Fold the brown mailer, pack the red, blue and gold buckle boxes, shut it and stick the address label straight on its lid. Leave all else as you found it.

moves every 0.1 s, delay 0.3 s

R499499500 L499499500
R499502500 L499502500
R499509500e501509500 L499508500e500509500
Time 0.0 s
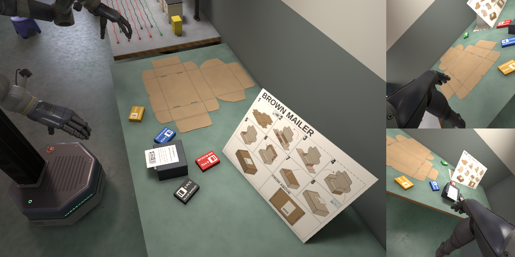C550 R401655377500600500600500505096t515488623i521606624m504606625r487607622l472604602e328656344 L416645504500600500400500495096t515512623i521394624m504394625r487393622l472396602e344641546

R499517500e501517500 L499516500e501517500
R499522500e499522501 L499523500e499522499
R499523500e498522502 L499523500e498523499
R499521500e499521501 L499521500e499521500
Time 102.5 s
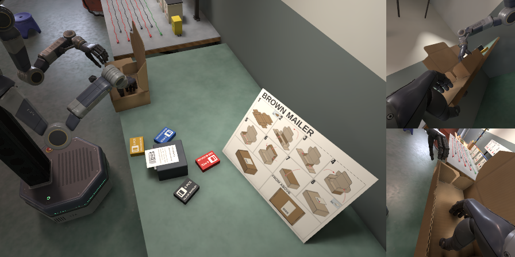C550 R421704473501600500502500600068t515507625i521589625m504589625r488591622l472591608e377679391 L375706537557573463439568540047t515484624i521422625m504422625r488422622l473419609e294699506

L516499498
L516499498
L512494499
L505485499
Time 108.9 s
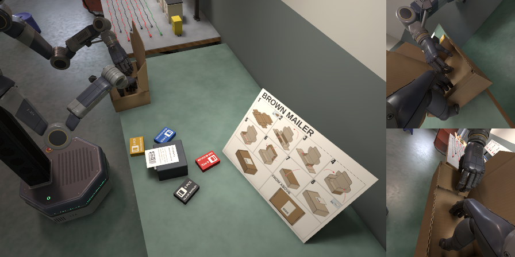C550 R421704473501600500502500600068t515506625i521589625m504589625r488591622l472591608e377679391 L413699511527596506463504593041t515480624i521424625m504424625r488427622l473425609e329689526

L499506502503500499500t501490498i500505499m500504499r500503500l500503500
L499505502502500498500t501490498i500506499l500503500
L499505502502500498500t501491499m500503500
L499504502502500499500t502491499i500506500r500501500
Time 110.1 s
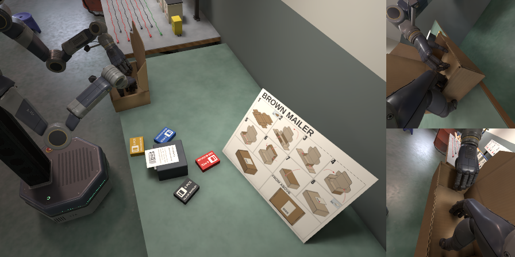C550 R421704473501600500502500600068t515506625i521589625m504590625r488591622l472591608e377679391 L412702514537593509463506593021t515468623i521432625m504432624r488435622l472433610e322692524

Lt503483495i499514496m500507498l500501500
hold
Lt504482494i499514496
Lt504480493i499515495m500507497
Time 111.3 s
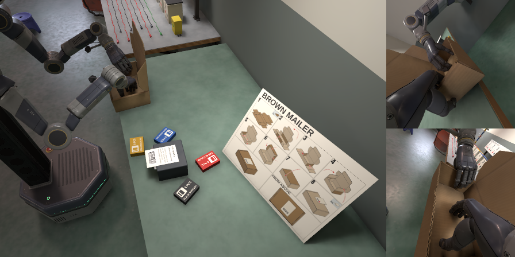C550 R421704473501600500502500600069t515506625i521589625m504590625r488591622l472591608e377679391 L412702515543590494464523591011t515464622i521438624m504437624r488436621l472435610e319693524

Lt504475489m501506498r500504499l500505499
Lt504474488i500511496r500505499l500504499
Lt505472487
Lt505471486i499511495m500506497l500504499
Li499512495r501506498
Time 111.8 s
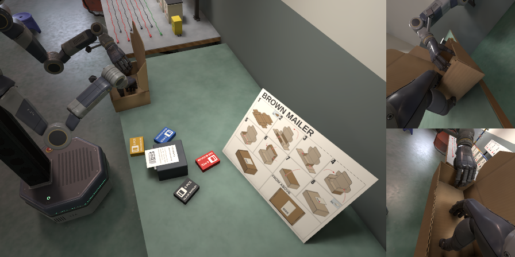C550 R421704473501600500502500600069t515505625i521589625m504589625r488591622l472591608e377680391 L412702515543590492465525590004t515462622i521444623m505441623r487439621l473436609e319693524

Lt505470485m500507497
L501500497503499497500t505469484i500513494
L501501497507498494500t505468483
L501502496509498493500i499514494m500508496r500507498
L500503496510499493500l501504499
L500503496510499492500
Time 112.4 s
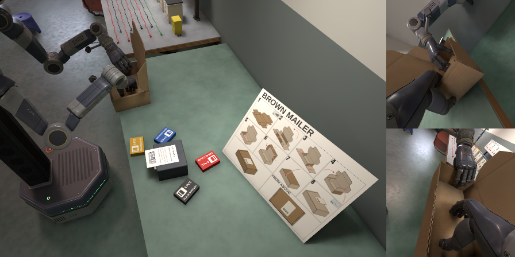C550 R421704473501600500502500600069t515505625i521589625m504589625r488591622l472591608e377680391 L412702515547588498464521591004t516461622i522444623m505441623r488440621l472436609e317694523

L501504496510498492500r501508497
L501504496510498492500
L501505496510499493500
L501507497508499494500
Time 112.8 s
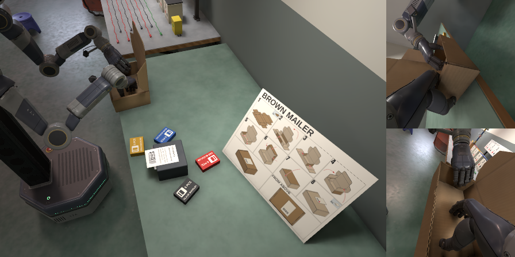C550 R421704473501600500502500600069t515505625i521589625m504589625r488591622l472591608e377679391 L412702515555582513464509593004t516461622i520444623m504442623r487441621l473439608e312696519

L501510497506499496500
L501513497503500498500
L501516498t505466480i500516493m500507497r500505498l499499501
L502517498
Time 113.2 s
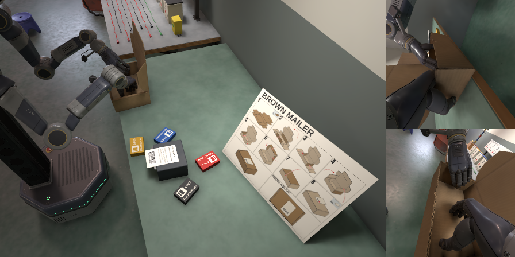C550 R421704473501600500502500600069t515506625i521589625m504590625r488591622l472591608e377679391 L412702515562575524463501593004t515461622i520444623m504442623r488442621l473440608e308697517

hold
Ll500502500
hold
hold
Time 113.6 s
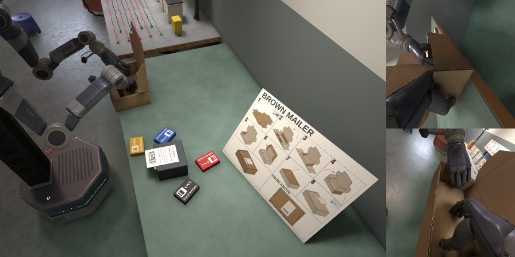C550 R421704473502600500502500600069t515506624i521590625m504590625r488591622l472591608e377679391 L412703515562574525462501593003t514461622i519444623m503442623r487442621l472439609e307697516

R499507499t500498500m500501500l500502499 L501509499
R500505498t500496500i500502500m500502500r500502500l500503499 L501501499
R507504495t500495500i501503500m500503501l500504499 L509499495
R515504490i500503500m500503501r500502500 L518499490500501498500
R520504487498501500500i500503500 L523499487
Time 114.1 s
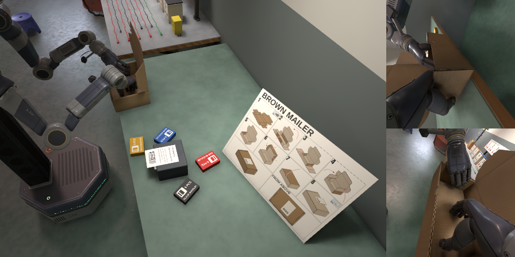C550 R421704472501600500502500600070t515505625i521590625m504590625r488591622l473591609e377680391 L412702515561575525463500593003t514461622i519443623m503442623r487442621l473441609e308697517

R522504487498502500500i500504500m499504501 L524499486500502499500
R522504487498502501500 L524499486
R521504488498502501500m499504501 L523499486500501499500
R521504488498502500500m499505501 L523499486500501498500
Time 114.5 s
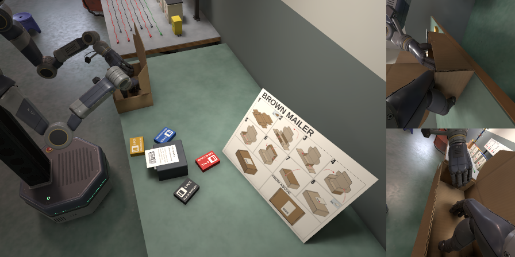C550 R428704469501600500503500600076t515501625i521592625m505591625r487593622l473593608e380677391 L419702512562575524464500593004t515461622i519443623m504442624r487442621l473441609e315695519

R521504487i500499500m499506501 L524499487
R521504487 L524499487499502499500
R521504488498502501500m499506501 L523499487
R514505492i500499500 L515499491
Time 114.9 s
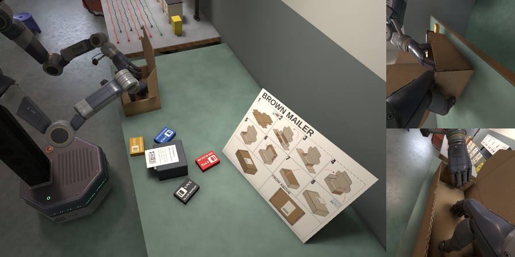C550 R437704464501600499505501600078t515500625i521595625m504591625r487593622l473593608e383674391 L430702507562575523466499594004t515461622i519443623m504442624r487442621l473441609e323692521

R505508497 L506499495t504470484i501514494m501506497r501505498
R500508499m499505502 Lt501487495i500506498m500503499r500502499
R499508499m499506502 Lt500501500i499500500m500499500r500499500l500499500
Lt500502500i499498500m500498500r500498500l500498500
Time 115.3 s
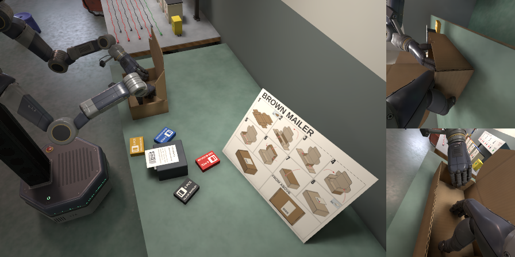C550 R445704460500600500506500600078t515500625i521594625m504593625r487593622l473593608e385671391 L438702503562575522467499594004t515461622i519443623m504442624r487442621l473441609e329690521

Lt500502499i500496500m500496500r500496500l500496500
Lt500502499i500495500m500495500r500495500l500495500
Lt500505501i500495501m500495501r500493500l500492500
Rm498506502 Lt500506501i501496501m500496501
